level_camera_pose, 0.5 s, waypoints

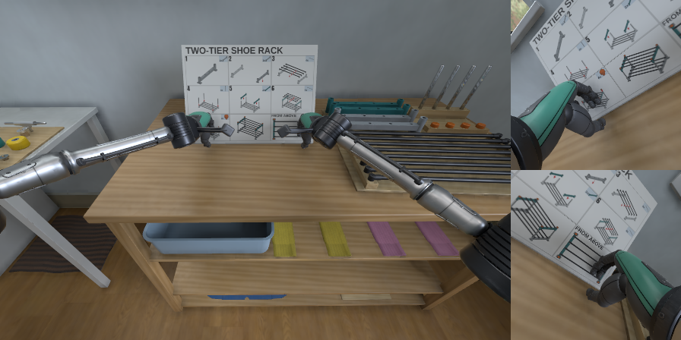R 152 372 582, 1 91 42, -1 -42 91, 29, tips 15 24 124, 24 69 125, 6 69 125, -10 40 66, -22 39 60. L -150 369 582, 0 90 43, 1 43 -90, 30, tips 15 -25 124, 23 -69 125, 6 -69 125, -10 -40 66, -22 -39 59. Base. Head 0 27. Camera 403, 0 66 76, 100 0 0
R538593395501591542499458591029t500500500i500500500m500500500r500500500l500500500 L463592396500590543501543410030t500500500i500500500m500500500r500500500l500500500 B500500500 E500500

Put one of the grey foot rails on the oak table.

R538593396501591542499458591030m501500501 L463592396501590543501543410030m501500501 B522500501
